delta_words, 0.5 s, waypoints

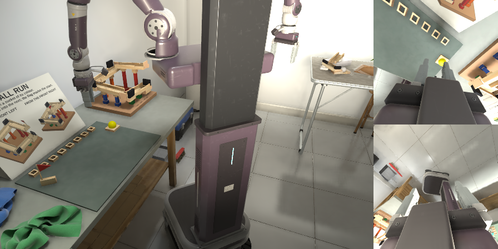R 466 384 1251, 0 100 0, 69 0 -72, 94. L -432 511 1033, 0 100 1, -5 -1 100, 36. Base. Camera 690, 0 52 85, 100 0 0

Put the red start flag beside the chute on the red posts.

R near 1 tipaway 0 L left 44 down 29 near 187 tipnear 1 ccw 10
